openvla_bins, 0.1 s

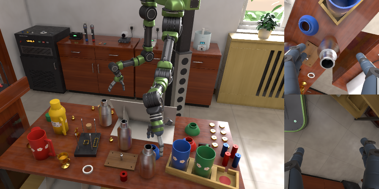R -238 -46 1986, -20 88 42, -86 4 -51, 126, tips 0 -75 146, 12 74 147, -12 74 147. L 68 250 1065, -2 85 52, 34 49 -80, 117, tips 0 67 145, 12 -66 147, -12 -66 147. Base. Camera 1746, 1 -85 -52

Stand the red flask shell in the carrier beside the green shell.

128 128 128 128 128 128 255 128 128 128 128 128 128 128 128 128 128 128 128 128 128 128 236 128 128 128 128 128 128 128 128 128 147 117 128
